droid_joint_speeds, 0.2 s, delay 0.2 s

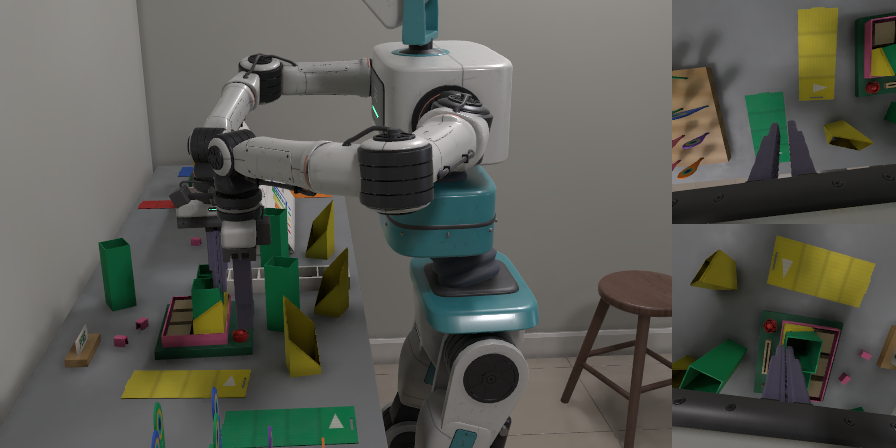R joints 93 0 -103 79 -85 78 -13, 439 63 121, 0 0 -100, 100 2 0, 0. L joints 102 69 -105 121 -88 84 53, 380 300 168, 0 -1 -100, 3 -100 1, 13. Torso joints 388. Base. Camera 294 1431 719, -5 -94 -34, -100 6 -2

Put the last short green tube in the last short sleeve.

[-0.05, -0.01, -0.03, -0.02, -0.04, -0.04, 0.00, 1.00, 0.00, 0.00, 0.00, 0.00, 0.00, 0.00, 0.00, 0.90, 0.000, 0.000, 0.000, 0.00]
